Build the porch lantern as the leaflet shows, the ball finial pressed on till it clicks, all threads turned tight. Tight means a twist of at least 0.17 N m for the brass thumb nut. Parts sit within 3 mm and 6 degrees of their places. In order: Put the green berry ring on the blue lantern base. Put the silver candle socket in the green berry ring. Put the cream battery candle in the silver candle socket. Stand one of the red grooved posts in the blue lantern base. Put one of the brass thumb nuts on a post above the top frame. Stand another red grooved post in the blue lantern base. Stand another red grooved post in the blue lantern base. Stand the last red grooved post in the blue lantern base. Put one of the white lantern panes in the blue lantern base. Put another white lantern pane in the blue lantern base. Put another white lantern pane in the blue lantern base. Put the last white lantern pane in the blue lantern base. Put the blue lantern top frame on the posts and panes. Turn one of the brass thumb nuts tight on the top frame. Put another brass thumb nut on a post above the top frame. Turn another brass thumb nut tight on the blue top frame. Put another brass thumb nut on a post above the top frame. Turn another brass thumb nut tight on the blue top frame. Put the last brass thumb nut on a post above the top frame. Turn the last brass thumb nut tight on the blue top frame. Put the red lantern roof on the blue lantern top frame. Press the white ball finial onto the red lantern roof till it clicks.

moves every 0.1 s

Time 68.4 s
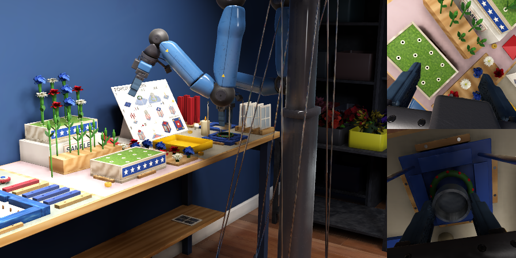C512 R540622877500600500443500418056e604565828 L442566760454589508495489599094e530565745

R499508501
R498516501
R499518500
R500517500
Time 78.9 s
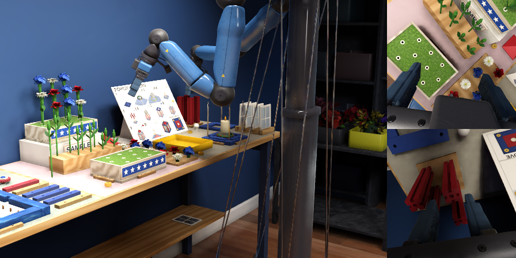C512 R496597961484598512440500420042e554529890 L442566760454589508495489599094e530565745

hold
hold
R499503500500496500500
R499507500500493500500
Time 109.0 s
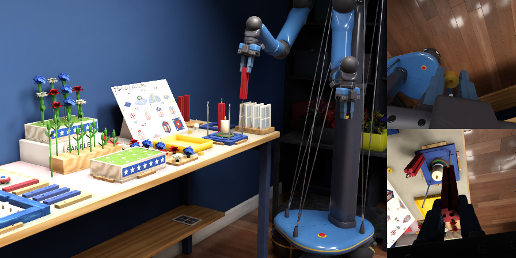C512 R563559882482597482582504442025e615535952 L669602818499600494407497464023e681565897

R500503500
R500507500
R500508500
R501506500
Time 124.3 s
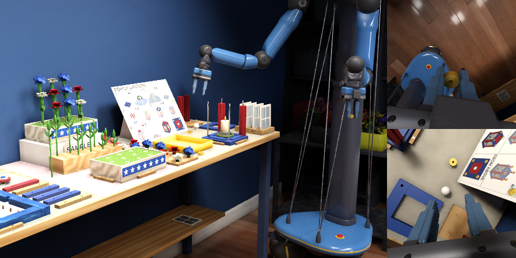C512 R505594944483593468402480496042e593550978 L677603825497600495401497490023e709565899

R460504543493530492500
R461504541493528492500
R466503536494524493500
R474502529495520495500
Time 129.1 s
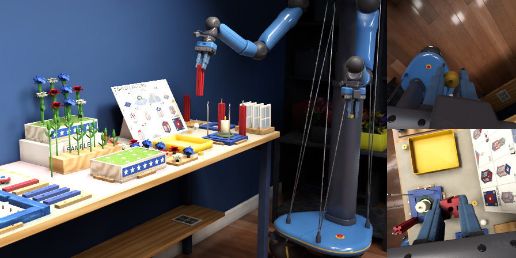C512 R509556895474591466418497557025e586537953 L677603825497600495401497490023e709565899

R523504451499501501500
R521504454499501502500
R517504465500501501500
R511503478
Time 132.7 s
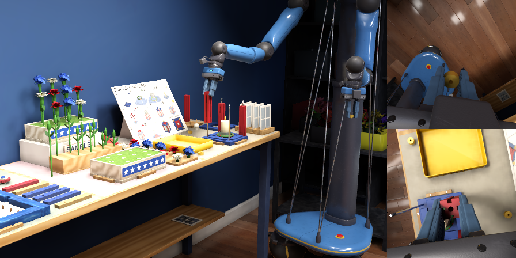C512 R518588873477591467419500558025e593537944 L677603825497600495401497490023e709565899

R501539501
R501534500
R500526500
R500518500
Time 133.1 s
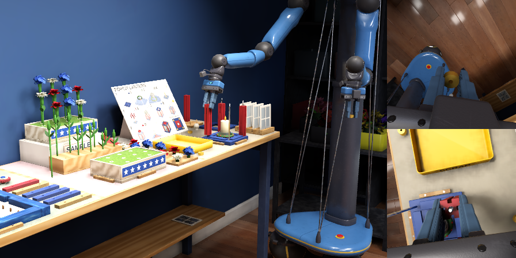C512 R518601873477591467419501558025e593537944 L677603825497600495401497490023e709565899

R501511500
R501506500
hold
R501500500500500500500
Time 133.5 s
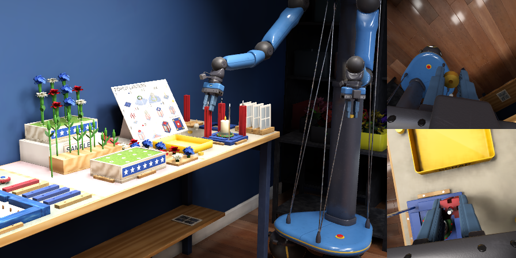C512 R518604873476591467419500558025e592536944 L677603825497600495401497490023e709565899

hold
hold
R501500500500500500517
hold
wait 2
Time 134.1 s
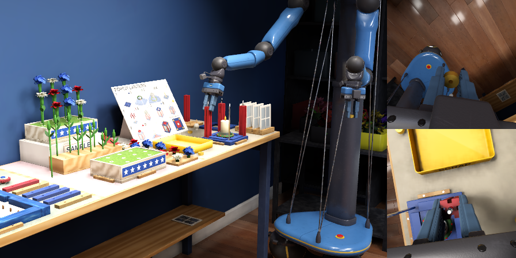C512 R519604873476591466419500558030e592537944 L677603825497600495401497490023e709565899

hold
hold
R499497500
R499486500
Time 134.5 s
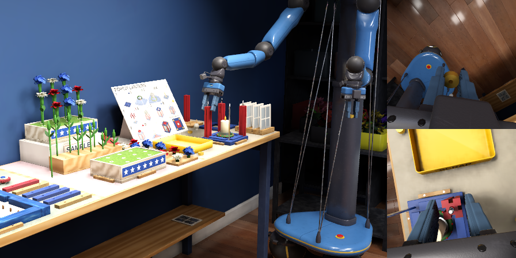C512 R519603873476591466419500558042e593537944 L677603825497600495401497490023e709565899

R499472501
R498461507501500500500
R496458516502499500500
R493473534502499499500
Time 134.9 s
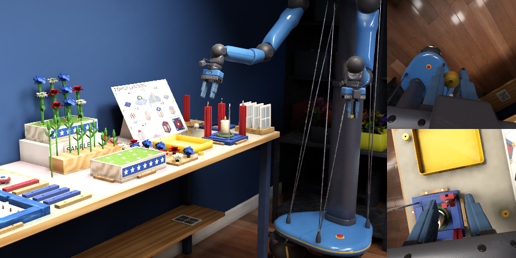C512 R517587878476592468418499557042e593539946 L677603825497600495401497490023e709565899

R488492551502499498500
R485500559502499498500
R485501559502499498500
R486501559502499499500
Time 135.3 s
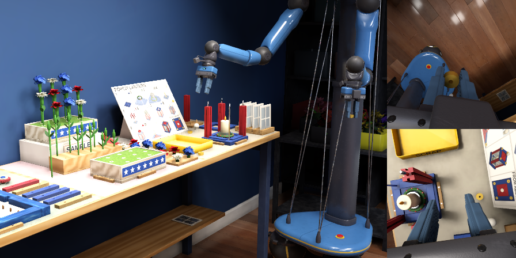C512 R511586903479593470417500556042e592544957 L677603825497600495401497490023e709565899

R487500558502499499500
R487500558502499498500
R486500557502499498500
R486501558502499499500
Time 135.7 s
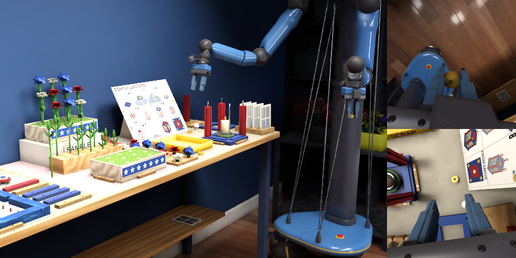C512 R504587929482594472416500555042e590546968 L677603825497600495401497490023e709565899

R486502558502499499500
R486504558503499499500
R486506557503499499500
R487510556502499498500
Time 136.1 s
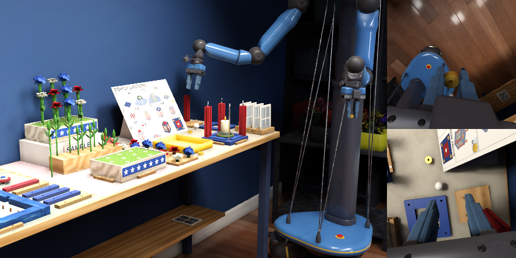C512 R498589954484595475415500553042e586545978 L677603825497600495401497490023e709565899

R487512556502499498500
R487514555502499499500
R488515551502499499500
R490512539
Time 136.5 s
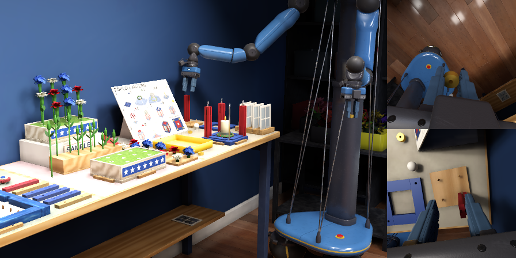C512 R492595977487596477415501552042e581541988 L677603825497600495401497490023e709565899

R494507526502500500500
R497503513
hold
hold
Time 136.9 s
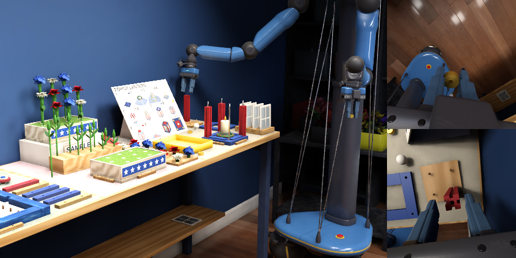C512 R491597982487597478414500552042e579539991 L677603825497600495401497490023e709565899

hold
R500511499
R500522500
R500522500500501500500
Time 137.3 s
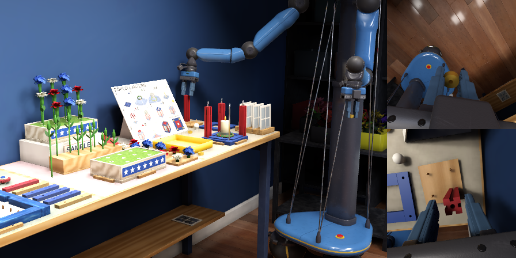C512 R491603982487597478415500552042e578539991 L677603825497600495401497490023e709565899

R500516500500501500474
R500509500
R500504500
hold
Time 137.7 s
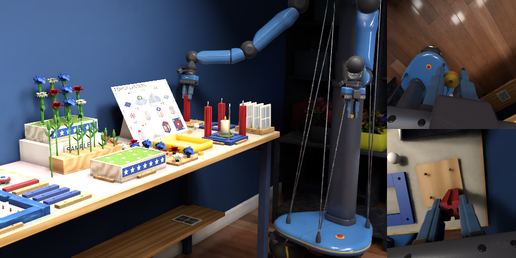C512 R491606982487597478415500553026e578538991 L677603825497600495401497490023e709565899

hold
hold
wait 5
R500489500
R500478500
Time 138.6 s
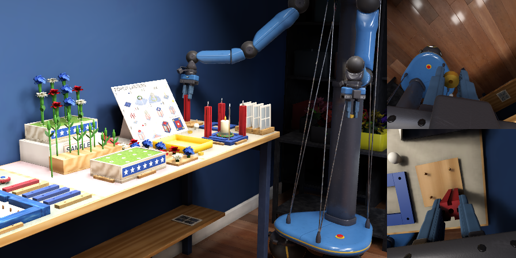C512 R491605982486597478415500553025e578538991 L677603825497600495401497490023e709565899

R500471499
R502469496
R504468483
R507468468
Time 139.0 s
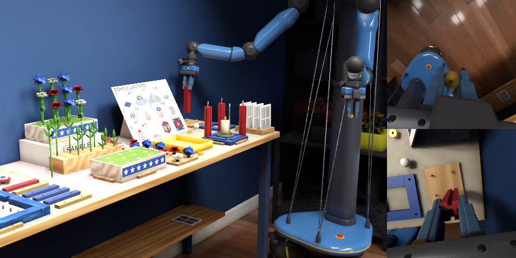C512 R491591979486597478415500553025e579540989 L677603825497600495401497490023e709565899

R509467458
R511466454
R513466453500499500500
R515468453499498500500
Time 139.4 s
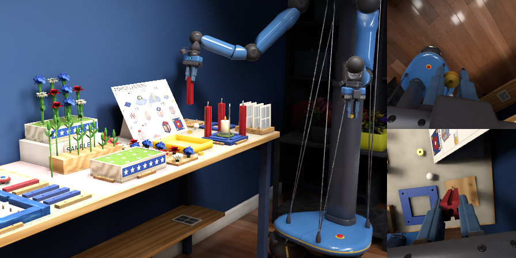C512 R496577959486597479415499552025e581541980 L677603825497600495401497490023e709565899

R518471452499497500500
R521475451499496500500
R523479451500495500500
R525481450500494500500
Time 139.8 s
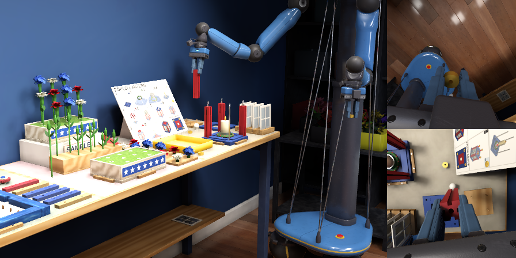C512 R506565938487597477412499547025e584541971 L677603825497600495401497490023e709565899

R527484449499494501500
R527487448499494501500
R527490448499494500500
R527491448499494500500
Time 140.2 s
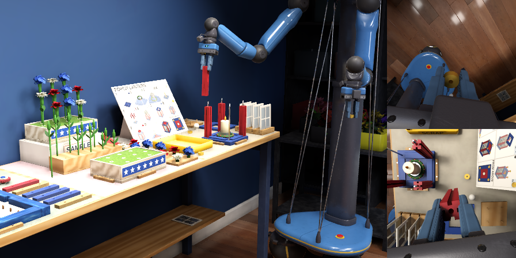C512 R518560915488596476408498539025e588542960 L677603825497600495401497490023e709565899

R527492449499494501500
R527493448499495501500
R527493448499495501500
R528493448499494501500
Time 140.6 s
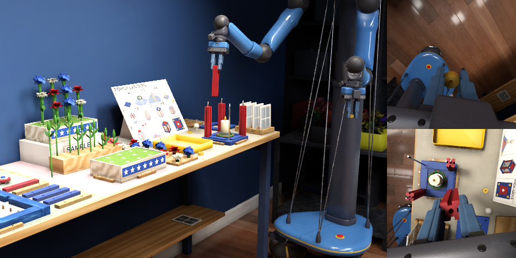C512 R530556892489596474405497531025e592540949 L677603825497600495401497490023e709565899

R527493449499494501500
R525493453500495501500
R519494465500496501500
R512496477499497501500
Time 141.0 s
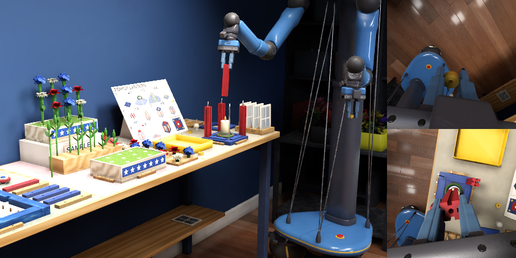C512 R541554872489596473403496524025e596535938 L677603825497600495401497490023e709565899

R506498489
hold
hold
hold
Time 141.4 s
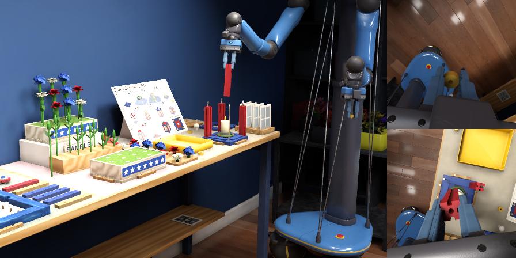C512 R542553869489595472403496523025e597535937 L677603825497600495401497490023e709565899

hold
B501505496
B503514490
B505525483
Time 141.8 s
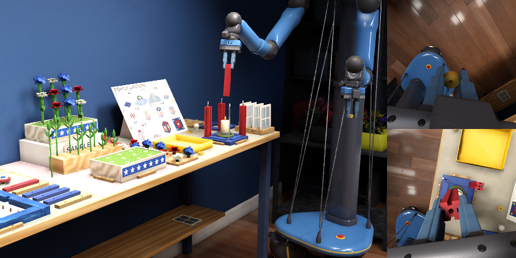C512 R542553870489595472403496523025e598535936 L676602824497600494401497490023e710565896

B507534476
B508543470
B510549466
B512554462
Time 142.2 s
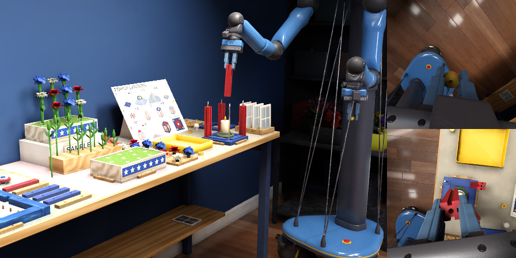C512 R544553866487595473405496532025e604535928 L673603809497600495400497500023e713565879

B513558458
B513560456
B514560456
B514559458
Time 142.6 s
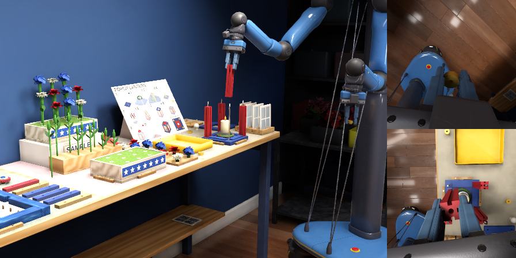C512 R544553862483595475411496545025e613535916 L665603788496600495401497513023e714565852

B513557460
B511553462
B510547466
B508540471
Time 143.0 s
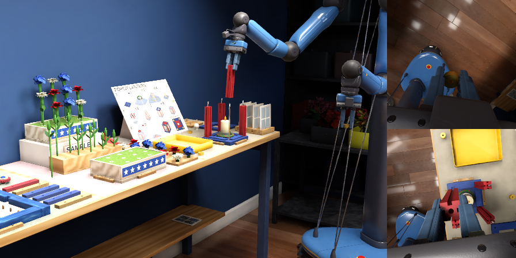C512 R545553857480595478416495555025e619535904 L656603770496600496403497524023e711565829

B506532477
B504522484
B503512491
hold
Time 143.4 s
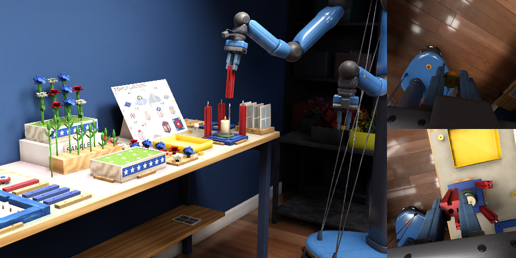C512 R545553856479595479419496559025e621535898 L651603763495600497404497529023e710565818

hold
hold
hold
hold
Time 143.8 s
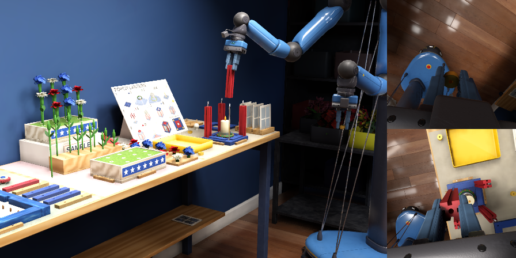C512 R544553858479595478420496559025e621535898 L650602764495600496405497530023e709565818

hold
hold
hold
hold
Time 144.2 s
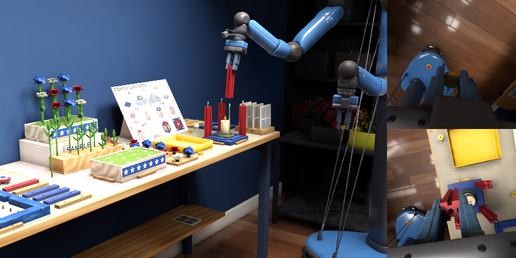C512 R544553856479595479419496559025e621535898 L651603763495600496405497530023e710565818

hold
R501505500500499500500
R502511499
R503512498500499500500
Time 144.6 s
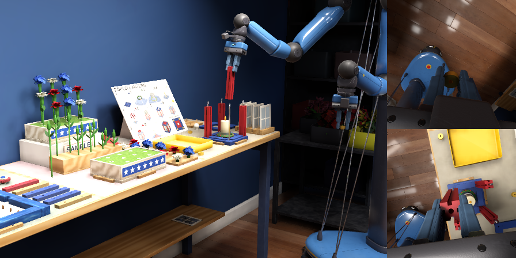C512 R545556857479595478419496558025e622536898 L651603763495600496405497530023e709565818

R502509498
R501505499
R501502501
hold
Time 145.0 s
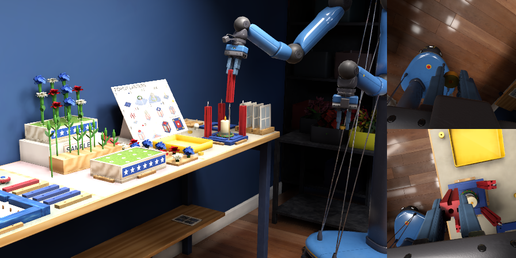C512 R545559856480595478419496558025e623537899 L651603763495600496405497530023e710565818

hold
hold
hold
R500499499
R500498499
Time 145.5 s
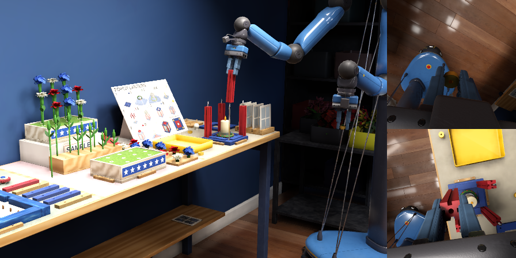C512 R545559856480595478419496558025e623537899 L651603763495600496405497530023e710565818

hold
hold
hold
R500505500
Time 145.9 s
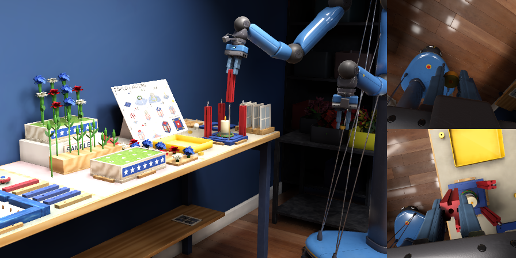C512 R545558856479595478419496558025e623537898 L651603763495600496405497530023e710565818

R501510500
R502511500
R502509500
R501509501
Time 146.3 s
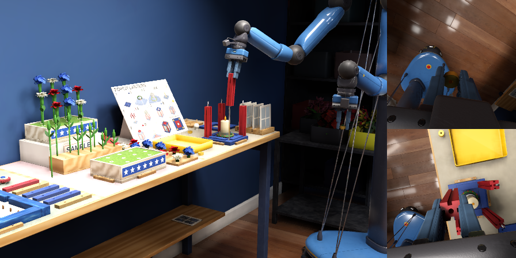C512 R546563856479595478419495558025e625539899 L651603763495600496405497530023e710565818

R501508501
R501505501500499499500
hold
R501500500
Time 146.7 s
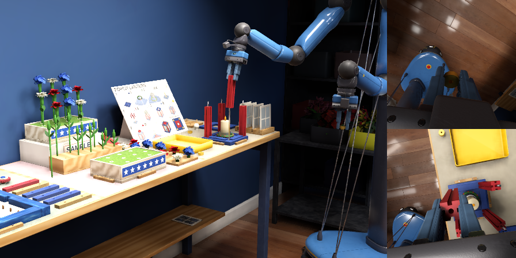C512 R545565856479595477418496557025e625540900 L651603763495600496405497530023e710565818

hold
R501501500
R498510500500500497500
R496519499501500495500
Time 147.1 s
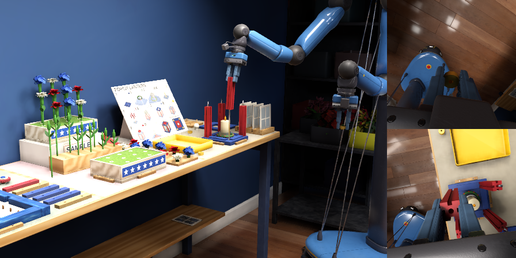C512 R545568856481596478418497557025e625539900 L651603763495600496405497530023e709565818

R496527499501499495500
R497533500
R498537500500500498500
R500539500
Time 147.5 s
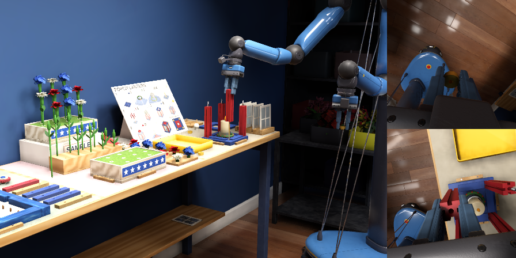C512 R543583856486597479418501557025e624538900 L651603763495600496405497530023e710565818

R501541500
R501540500499500501500
R500533500
R500526501
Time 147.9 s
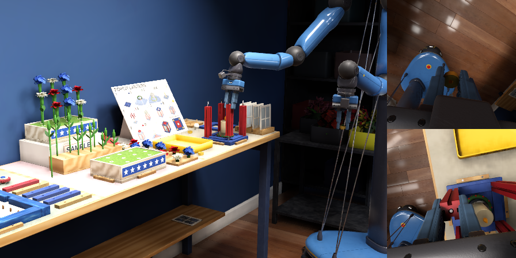C512 R543600856485596478418500557025e625540900 L651603763495600496405497530023e710565818

R500518501
R500512500
R500505500
R501500500
